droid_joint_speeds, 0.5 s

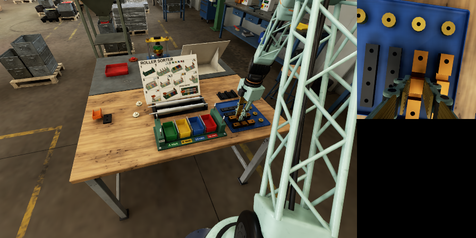R joints 31 43 109 0 28 -121, 660 -381 41, 0 0 -100, -100 1 0, 27. Torso joints 166. Base. Head -15 45. Camera 60 188 738, 68 -18 -71, -26 -97 0

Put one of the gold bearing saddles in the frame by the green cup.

[-0.09, -0.28, 0.03, 0.00, 0.24, 0.31, 0.90, 0.000, 0.000, 0.000, 0.000, 0.00, 0.00]
